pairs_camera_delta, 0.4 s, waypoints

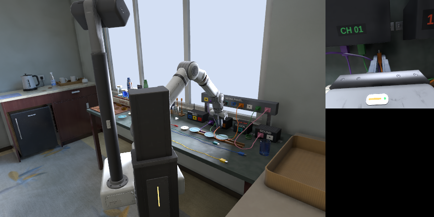R 412 124 1439, 20 88 43, 70 18 -69, 11. Base. Camera 615, -6 -95 -30

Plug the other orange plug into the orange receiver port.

position x=+15 y=-5 z=+15 rotation rx=+0.1 ry=+0.0 rz=-0.1 grip=-11 | base forward=+0 left=+0 turn_left=+0.0
